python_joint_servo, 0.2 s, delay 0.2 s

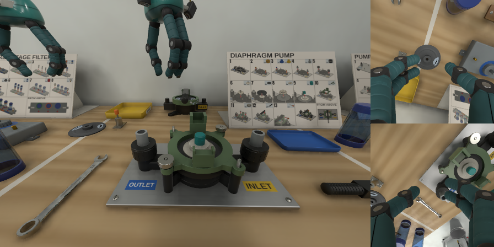R joints 112 25 -79 66 -75 91 21, 502 43 209, 1 1 -100, -72 -69 -1, 39, tips 0 -29 145, 12 28 147, -12 28 147. L joints 106 72 -92 75 -71 88 127, 537 362 208, 0 -1 -100, -25 97 -1, 40, tips 0 29 146, 12 -28 147, -12 -28 147. Torso joints 479. Base. Head 0 25. Camera 200 -1 215, 91 0 -42, 0 -100 0
right.servo_j([1.955, 0.443, -1.371, 1.152, -1.317, 1.596, 0.358])
right.gripper.move(0.039)
right.move_thumb(0.000, -0.029, 0.145)
right.move_index(0.012, 0.028, 0.147)
right.move_middle(-0.012, 0.028, 0.147)
left.servo_j([1.851, 1.260, -1.601, 1.303, -1.240, 1.544, 2.220])
left.gripper.move(0.040)
left.move_thumb(0.000, 0.029, 0.146)
left.move_index(0.012, -0.028, 0.147)
left.move_middle(-0.012, -0.028, 0.147)
torso.move(0.479)
base.move(0.000, 0.000, 0.000)
head.move(0.000, 0.438)

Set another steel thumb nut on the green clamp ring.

right.servo_j([1.956, 0.438, -1.372, 1.145, -1.317, 1.597, 0.357])
right.gripper.move(0.040)
right.move_thumb(0.000, -0.029, 0.146)
left.servo_j([1.849, 1.261, -1.600, 1.299, -1.239, 1.543, 2.215])
left.gripper.move(0.039)
left.move_middle(-0.012, -0.029, 0.147)
base.move(0.006, 0.030, -0.001)
head.move(0.002, 0.437)
